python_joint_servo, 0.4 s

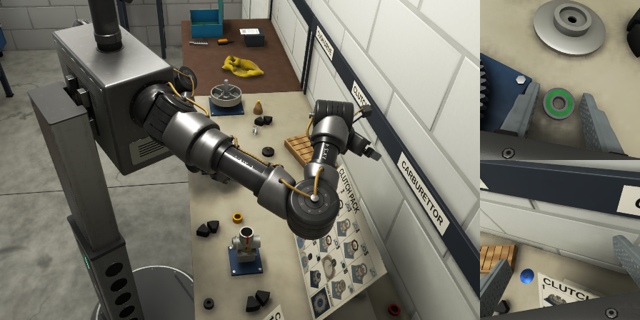R joints 52 75 -36 123 -70 -31 -57, 554 -460 388, 76 -1 -64, -1 -100 0, 110. L joints 55 0 -131 90 12 -79 -69, 438 -48 16, 75 -18 -64, -23 -97 0, 44. Torso joints 929. Base. Camera -280 -963 1105, 47 59 -65, 80 -60 3
right.servo_j([0.915, 1.302, -0.624, 2.142, -1.221, -0.539, -0.993])
right.gripper.move(0.110)
left.servo_j([0.961, -0.007, -2.282, 1.577, 0.205, -1.375, -1.205])
left.gripper.move(0.044)
torso.move(0.929)
base.move(0.000, 0.000, 0.000)

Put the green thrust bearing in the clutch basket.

left.servo_j([0.959, -0.009, -2.280, 1.574, 0.200, -1.377, -1.207])
left.gripper.move(0.027)
